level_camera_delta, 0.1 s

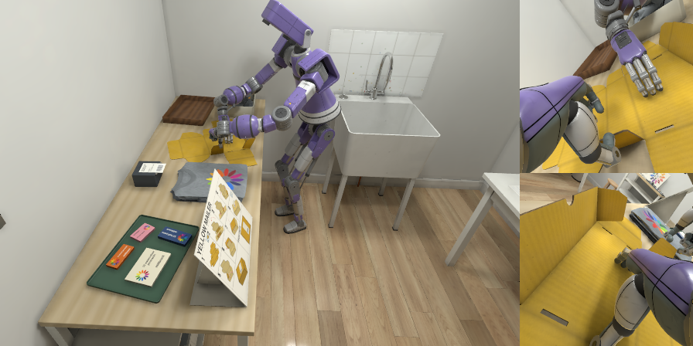R -174 997 1699, -2 100 0, 30 0 -95, 96, tips 15 -36 106, 21 130 107, 4 131 107, -13 131 104. L -213 926 1505, -11 98 19, 46 21 -86, 23, tips 17 -21 105, 16 -74 107, 6 -44 74, -10 -40 66. Base. Camera 1796, 2 60 80, 100 -3 0

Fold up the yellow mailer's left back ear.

R499516508510501501500t500500500i500500500m497475511r500500500 L490505528492500495501t502500500i500500500m500500501r500500501 B500500500
